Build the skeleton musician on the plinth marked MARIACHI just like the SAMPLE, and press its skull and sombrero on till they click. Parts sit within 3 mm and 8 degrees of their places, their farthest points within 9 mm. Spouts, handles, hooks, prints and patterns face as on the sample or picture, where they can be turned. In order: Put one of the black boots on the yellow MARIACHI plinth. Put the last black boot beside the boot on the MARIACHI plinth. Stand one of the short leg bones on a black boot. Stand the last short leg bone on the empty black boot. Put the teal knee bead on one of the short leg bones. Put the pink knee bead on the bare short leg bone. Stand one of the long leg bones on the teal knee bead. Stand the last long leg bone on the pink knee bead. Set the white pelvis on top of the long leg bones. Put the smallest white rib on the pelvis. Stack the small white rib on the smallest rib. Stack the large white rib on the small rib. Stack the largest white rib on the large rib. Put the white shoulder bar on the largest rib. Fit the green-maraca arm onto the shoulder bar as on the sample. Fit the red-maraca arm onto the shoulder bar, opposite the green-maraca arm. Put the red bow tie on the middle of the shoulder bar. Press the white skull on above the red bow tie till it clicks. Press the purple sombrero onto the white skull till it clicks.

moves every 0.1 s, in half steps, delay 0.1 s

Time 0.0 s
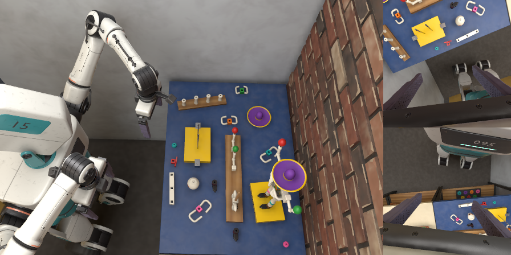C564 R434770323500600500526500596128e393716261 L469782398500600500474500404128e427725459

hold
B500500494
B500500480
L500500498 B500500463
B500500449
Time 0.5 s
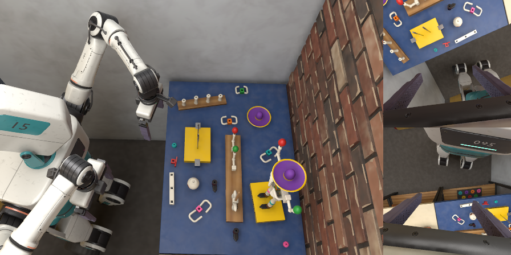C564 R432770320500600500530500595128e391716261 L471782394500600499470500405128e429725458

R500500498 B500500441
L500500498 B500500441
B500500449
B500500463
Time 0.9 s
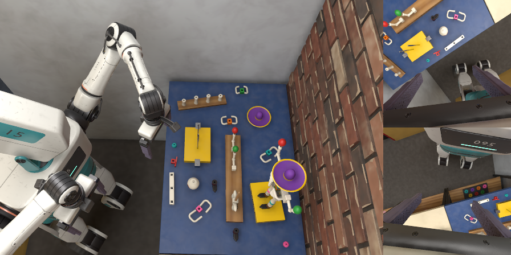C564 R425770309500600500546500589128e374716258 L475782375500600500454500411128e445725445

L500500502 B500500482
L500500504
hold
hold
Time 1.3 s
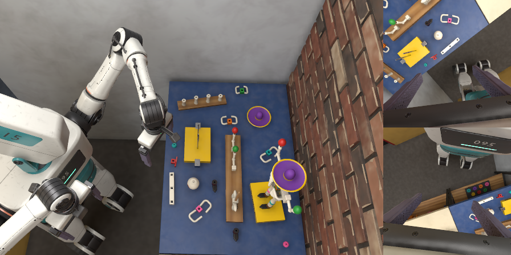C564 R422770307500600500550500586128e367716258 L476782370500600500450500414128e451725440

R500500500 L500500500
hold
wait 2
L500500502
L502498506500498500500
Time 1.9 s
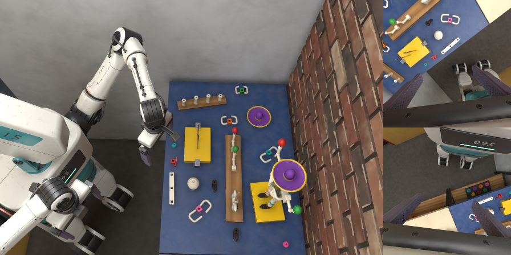C564 R423770307500600500550500586128e367716258 L476782370500600500450500414128e451725440

L505498512
L507496516498496498500e489502515
L509494521496494496500e483500519
L510494525496494498500e481504523
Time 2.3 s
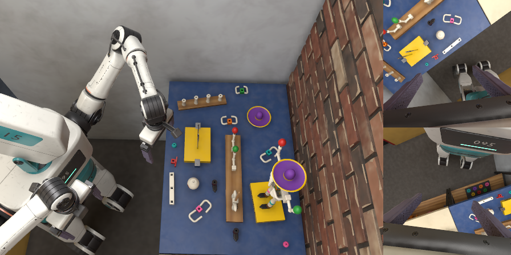C564 R423770307500600500550500586128e367716258 L477781373501600499452499412128e450725442

L510494531496494498500e481506525
L512494535496492498500e480508529
L510494539496490498500e478512531
L511496541496490498500e476514534
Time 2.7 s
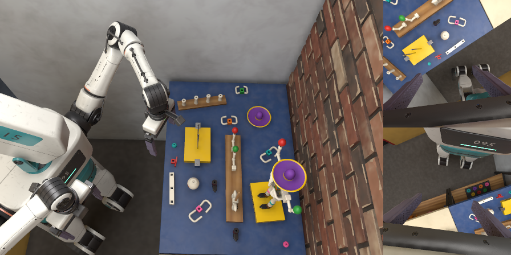C564 R423770307500600500550500586128e367716258 L480780380502600495457496410128e445727448

L511498543494492498500e474518538
L509502546492492498500e474524542
L505504546490490501500e474528542
L505506546490492501500e474532540
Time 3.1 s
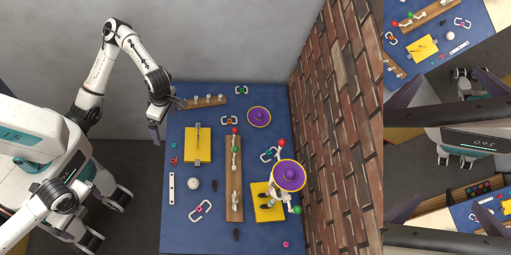C564 R422770307500600500550500586128e367716258 L482780391504599488464490407128e439733459

L503512542490494501500e476536540
L500516538488496503500e480540537
L498518534488498505500e484544535
L496522528488500505500e488550533
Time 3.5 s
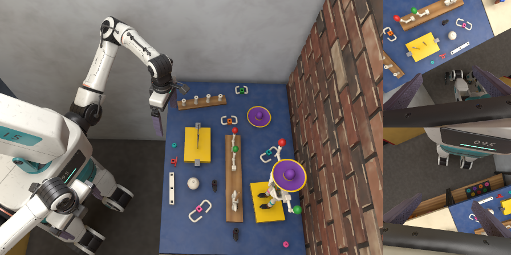C564 R422770307500600500550500586128e367716258 L482783399502598478467480408128e434742468

L495526522486502505500e492552529
L495530514486504505500e494554526
L492530504486506505500e503556520
L492530494486510505500e509556515
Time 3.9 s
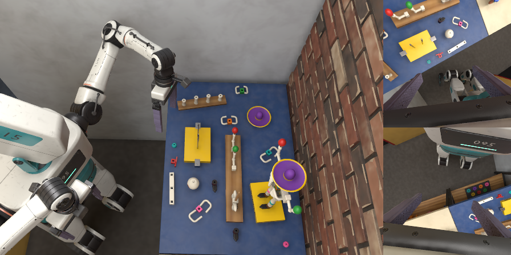C564 R422770307500600500550500586128e367717258 L481790402498595468465469411128e433755473

L491532489488514505500e515556511
L491532483488516503500e520554505
L488528475490520503500e526552500
L488524467490522503500e534548494
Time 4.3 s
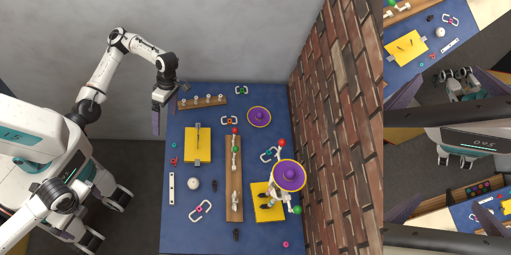C564 R422770307500600500550500586128e367716258 L478796398491591459456460420128e437767475

L488524463492524500500e539542488
L486520461494526498500e539534486
L486516461498526498500e541526479
L486514461500526496500
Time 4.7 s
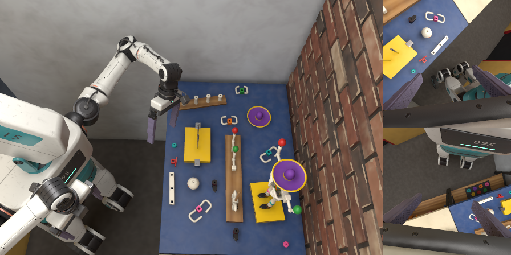C564 R422770307500600500550500586128e367717258 L475800390483589458441457432128e446774472

L486512461500528496500
L486508463502528494500e542510471
Re500496498 L484506467504526492500e536492474
Re500502498 L486504471505526490500e531482476
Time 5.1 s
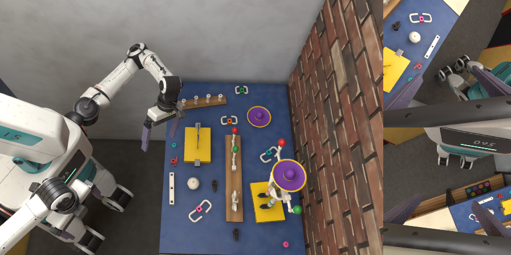C564 R423770307500600500550500586128e367716258 L473802383479590462428460443128e453777467

L486502471509528487500e534478470
L488502475511528487500e532472470
L491502483511522487500e526474472
L493502488511520489500e521472477
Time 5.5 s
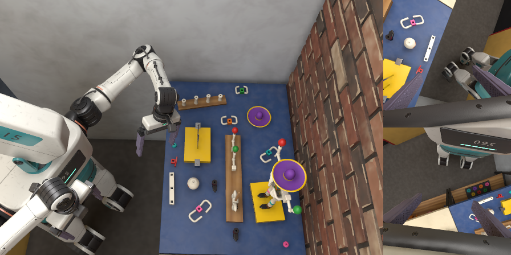C564 R423770307500600500550500586128e367716258 L470803377481594472416470456128e460772461

L496500492511518489500e515466479
L498498494511516487500e511466481
L500498498511514487500
L502500502511512489500e507468482
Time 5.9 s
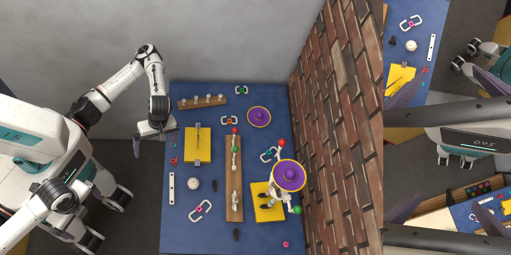C564 R422770307500600500550500586128e367716258 L469803376488598484407483466128e464764455

L502498504511510489500
L502496504511508489500e499468490
L502498506511506491500
L504496506509506491500e498474492
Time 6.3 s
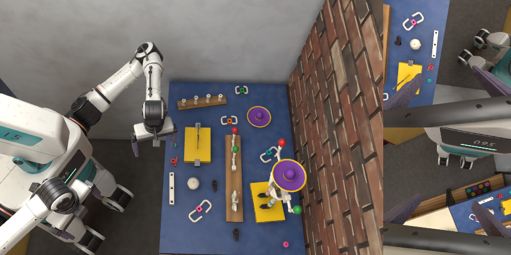C564 R423770307500600500550500586128e367716258 L470803377494600493405492471128e465759453

L504496506508506494500
L502498506506504496500e496480496
L502498506506502496500
L502498504504502496500
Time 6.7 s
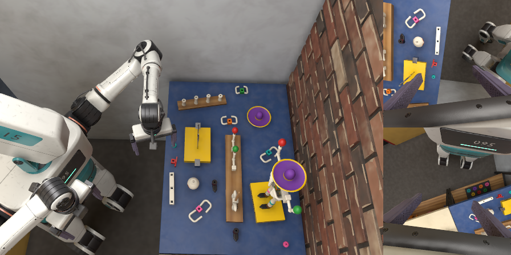C564 R423770307500600500550500586128e367716258 L470802378498600498404498474128e464754451

hold
hold
L510492495500498500500
L523486487500496500500
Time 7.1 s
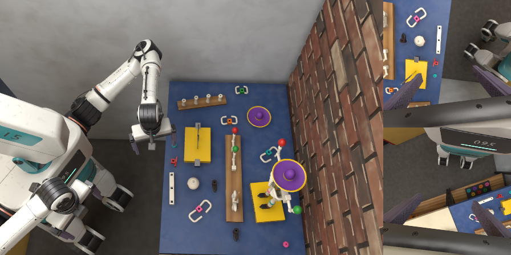C564 R423770307500600500550500586128e367716257 L471802378500600500403500474128e464753451

L544486469496492498500e509480477
L565490456492486496500e512480471
L581500447490482495500e518486465
L585510441488482495500e520492463
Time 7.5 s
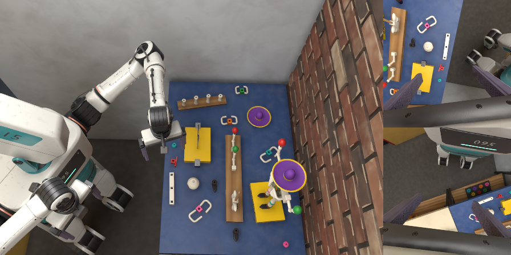C564 R422770307500600500550500586128e367716257 L482799371501600496406500467128e466750446

L584520439488480493500
L582526437486480493500
L580534437485480491500
L578540437485478491460e520506465
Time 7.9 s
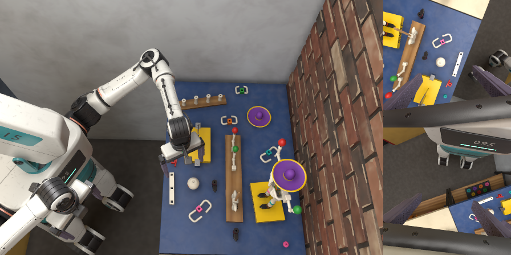C564 R423770307500600500550500586128e367717258 L502805356507599486412500452128e473749435

L574546435485478489460e520508465
L570550436483478487460e520514465
L568554438483478487500e520518465
L568556438483478487460e520520463
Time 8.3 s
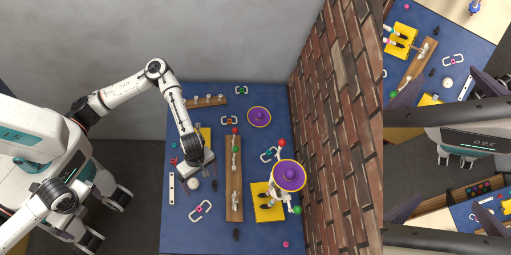C564 R422770307500600500550500586128e367716258 L516814344517596479420500439105e476751428

L566558438483480487460e520522459
L564558438485480485460
L564558438485480483479
L564558440485480483500
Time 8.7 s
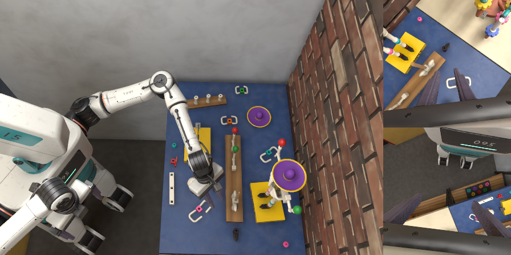C564 R423770307500600500550500586128e367717258 L530826330530591472431501428034e480755419

L567560442485480483500
L567560444485482483500e512532439
L563564446487484483500
L555564453489484485500
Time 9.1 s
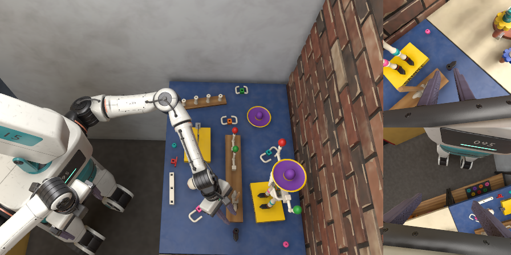C564 R423770307500600500550500586128e367717258 L546841316546583469443501418034e484764403

L542564465491486487500
L529556478491490489500
L515542489493494490500
L506526496496496494500
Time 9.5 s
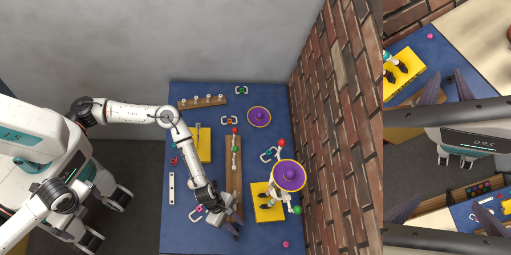C564 R423770307500600500550500586128e367717258 L553853311555577468449500414034e484773395

L502512500
L500504500
hold
hold
L498512500
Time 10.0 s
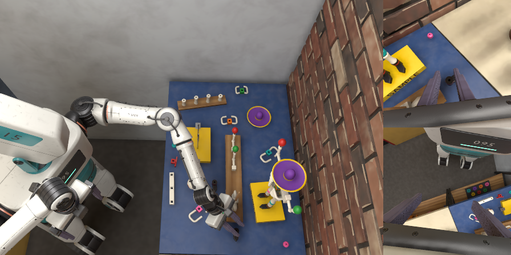C564 R423770307500600500550500586128e367717258 L553854311556576468450500413034e484774395

L496524500500502500500e500504494
L498534498
L500536498500502500500
L498532500
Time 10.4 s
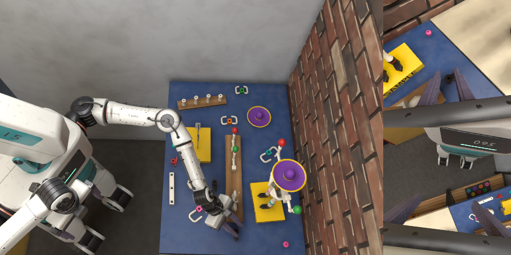C564 R422770307500600500550500586128e367716257 L553860311556577467449500414034e484777393

L500518500
L500508500
hold
hold
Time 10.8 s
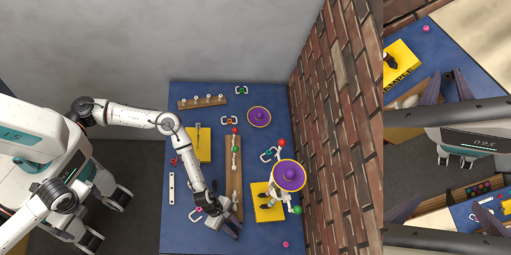C564 R422770307500600500550500586128e367716257 L553863311555577467449500414034e484778392

L500500500500500500466
hold
hold
hold
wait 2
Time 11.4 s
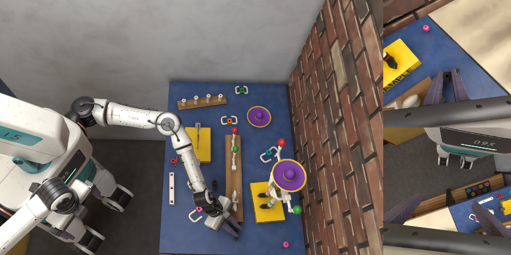C564 R423770307500600500550500586128e367716257 L553863311555577467449500414021e484778392

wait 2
L498486500500502500500
L496470504500506500500
L483450519500514500500
L468436534500522500500
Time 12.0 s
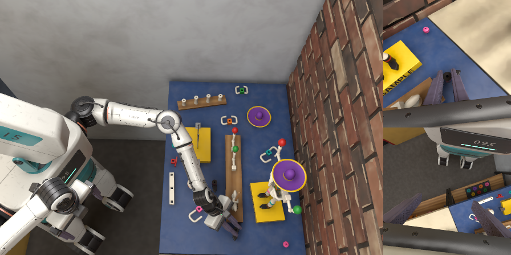C564 R423770307500600500550500586128e367716257 L552859311554577465446500416020e485774398

L457432551500530502500e496450596
L452436561500534502500e486454607
L450442567500536502500e479466610
L452444569500536502500
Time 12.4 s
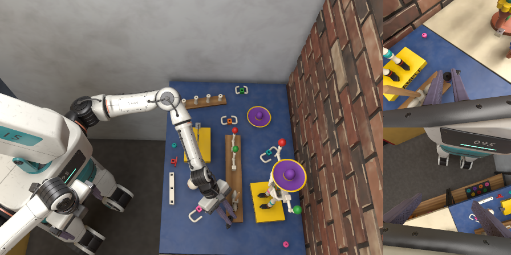C564 R422770307500600500550500586128e367717258 L544847321547577456431501428020e484766414

L456446573500536500500
L460448573500538500500
L462450572500538502500
L464450572500538502500
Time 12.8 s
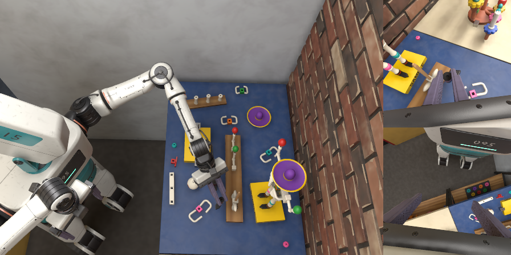C564 R422770307500600500550500586128e367717257 L534833339532577444412501452020e474766442

L466452574500538500500
L469454576500538500500
L471456580500536502500
L473458582500536502500
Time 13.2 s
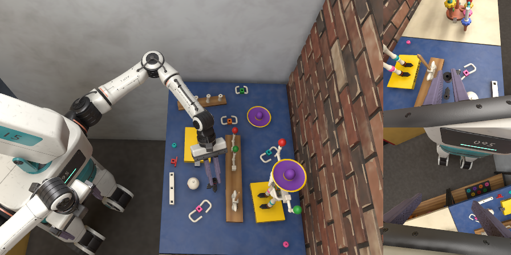C564 R422770307500600500550500586128e367717257 L528824353517576438403501474020e468769453

L473462582500538502500
L473464586500538502500
L473468590500538500500
L476470594500538500500
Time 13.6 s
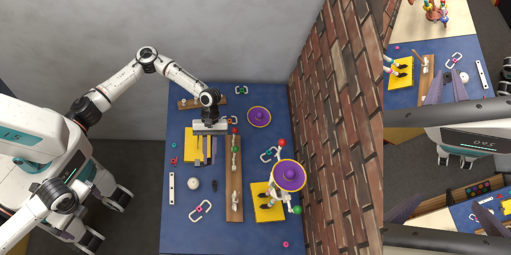C564 R423770307500600500550500586128e367717258 L521815373497576436400500505020e461772460

L476476598500536500500
L476484600502536502500e496496502
L476492602502536502500e496492500
L478502600500534500500
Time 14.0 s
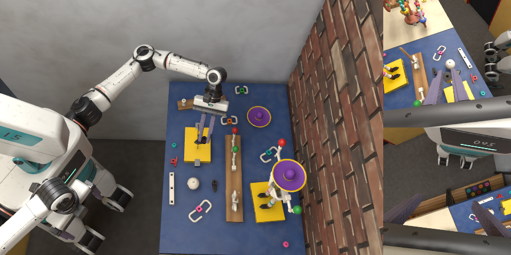C564 R422770307500600500550500586128e367717258 L516810395480576439405500531020e460772461

L481512587500530500500
L484522569502524502500
L491522543502516502500
L495518522502508500500
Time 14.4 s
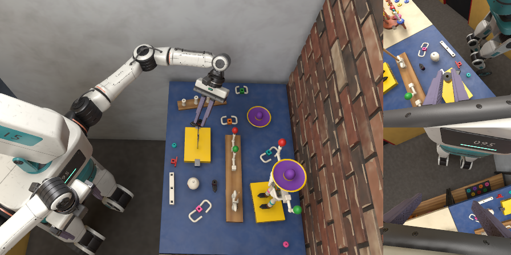C564 R423770307500600500550500586128e367717258 L512813411468576444413500549020e460772461

L496510508
hold
L500500500500500500500
L502500500
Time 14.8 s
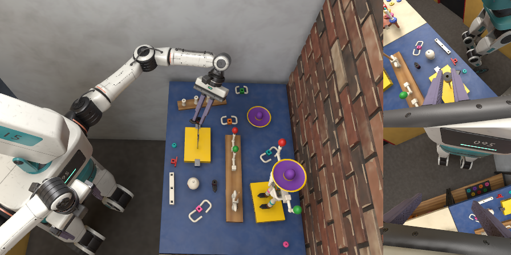C564 R422770307500600500550500586128e367717258 L511815413467577445414500551020e460773461

hold
hold
L500502500500496500500
L500504500500492498500
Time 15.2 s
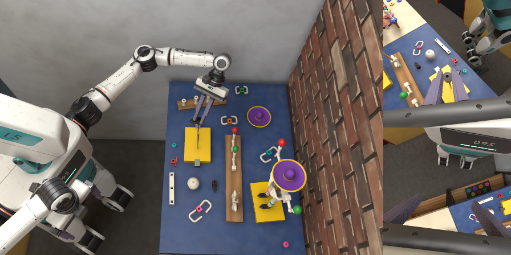C564 R423770307500600500550500586128e367717258 L512815413467577445414500551020e460773461

L500504500500488498500
L502506498500486498500
L502510498500488498500
L502512500500490498500
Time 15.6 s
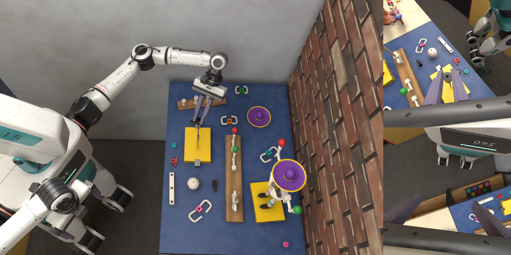C564 R422770307500600500550500586128e367717258 L512816413473577442410501543020e456775465

L500512502
L500510500
L500510500
L500510500
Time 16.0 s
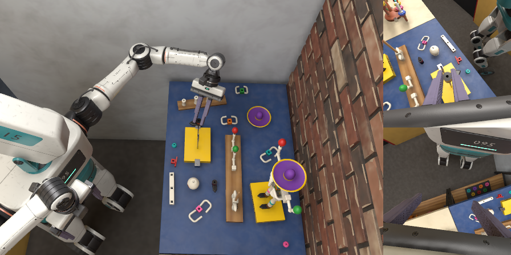C564 R423770307500600500550500586128e367717258 L512819413476577441409502540020e455776466

L500510500
L500506500
L500504500
hold
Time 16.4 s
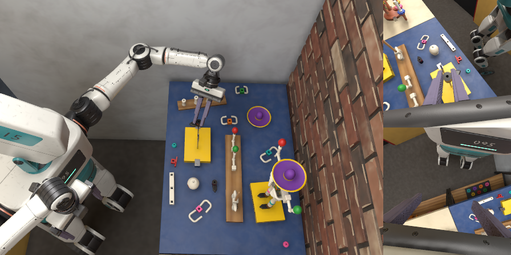C564 R422770307500600500550500586128e367717258 L512820413476577441409502540020e455776466

hold
hold
L500512500
L500524500
L500538500
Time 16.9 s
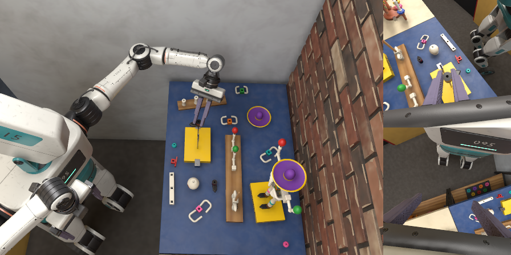C564 R422770307500600500550500586128e367717258 L512822413476577441408502540020e454776466

L502548500
L502552500
L500552500
L500552500
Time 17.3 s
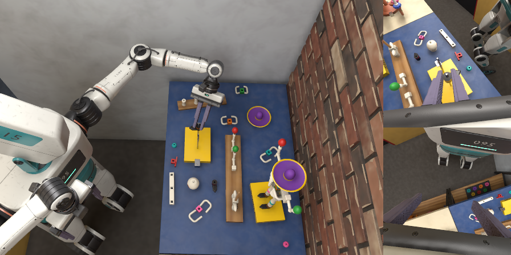C564 R422770307500600500550500586128e367717258 L512831413475577441409502540020e454777466

L500552500
L500552500
L500552500
L502552500
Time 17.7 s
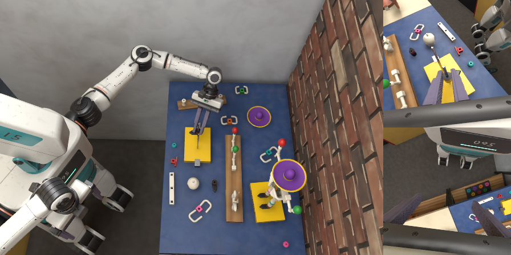C564 R422770307500600500550500586128e367717258 L512844413475577441409502541020e456779465

L502552500
L500544500
L500536500
L500526500
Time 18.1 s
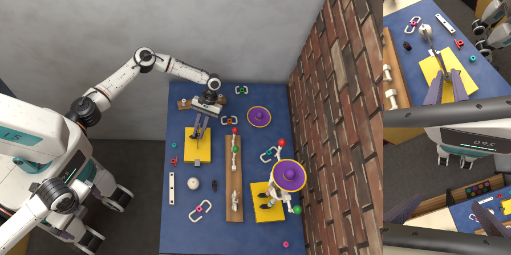C564 R423770307500600500550500586128e367717258 L512854413476577441409502540020e457779464

L500516500e508496496
hold
L502502500502500500514
hold
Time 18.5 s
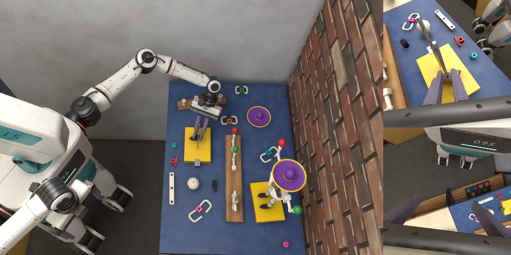C564 R423770307500600500550500586128e367716257 L512857413475577441409502540020e459779463

hold
L500502500
hold
hold
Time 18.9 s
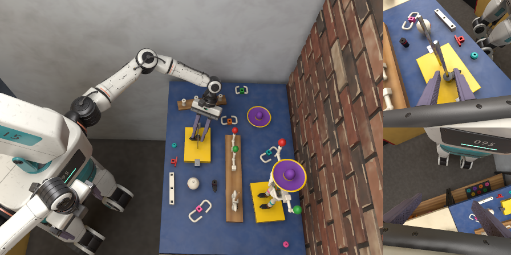C564 R423770307500600500550500586128e367716257 L512858413475578442409501540034e459779462

hold
L500488500
L500472500
L500450500
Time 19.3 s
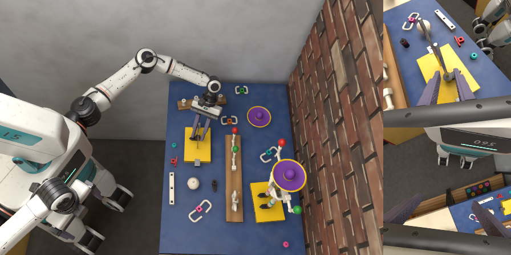C564 R423770307500600500550500586128e367716257 L512855413476578442408501540034e458779463

L500432500
L500422500
L500416500
L500414500
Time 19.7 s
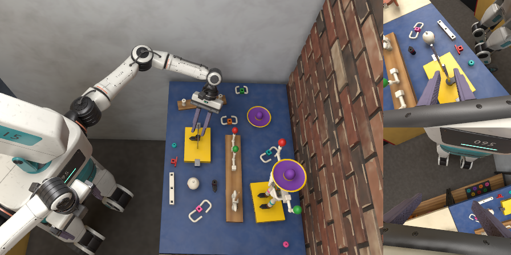C564 R422770307500600500550500586128e367716257 L512841413476578442408502540034e455778465

L498414500
L500414498
L500412496502502500500
L501410484506502498500
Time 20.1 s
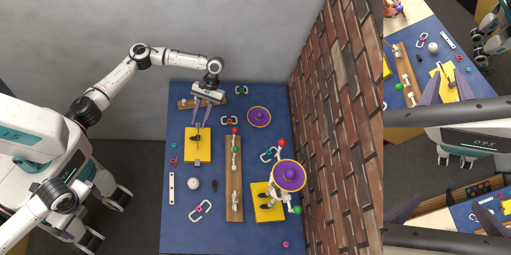C564 R422770307500600500550500586128e367716257 L512822413476578442408502540034e454776466

L500408468510500495500
L501414454516492495500e515472483
L502420442520482495500e517466481
L502426434518476495500e517460479
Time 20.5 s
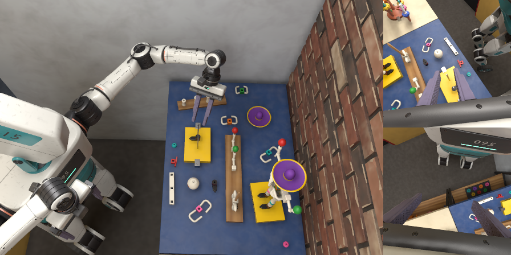C564 R423770307500600500550500586128e367716257 L512800403483585450406501535034e458770462

L502432430518474495500e524460470
L501434426518474497500e524454464
L501438422516472499500e527450456
L501438422514470499500e525444450
